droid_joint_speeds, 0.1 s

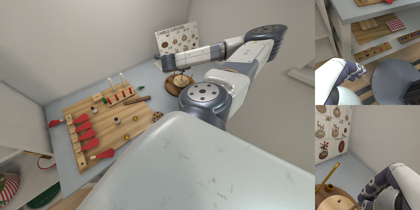R joints 70 108 -92 129 33 -106 125, 255 -627 915, -8 -38 -92, -17 -91 39, 0, tips 15 44 124, 24 51 125, 6 52 124, -10 41 61, -21 40 56. L joints -57 39 48 133 95 -92 -11, 151 332 824, -57 -36 -74, -79 49 37, 96, tips 15 12 123, 21 -106 124, 4 -106 125, -13 -107 122, -28 -104 102. Torso joints 639. Base. Head -58 55. Camera 88 -62 1339, 30 -49 -82, -85 -53 0

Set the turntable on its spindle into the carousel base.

[0.01, 0.01, 0.02, -0.01, 0.04, 0.07, -0.04, 1.00, 0.000, 0.000, 0.000, 0.000, 0.000, 0.000, 0.000, 0.000, 0.000, 0.000, 0.000, 0.000, 0.000, 0.000, 0.000, 0.00, 0.00, 0.00, 0.01, 0.00, 0.00, 0.01, 0.00, 0.000, 0.000, 0.000, 0.000, 0.000, 0.000, 0.000, 0.000, 0.000, 0.000, 0.000, 0.000, 0.000, 0.000, 0.000, 0.000, 0.000, 0.000, 0.00, 0.00, 0.00]
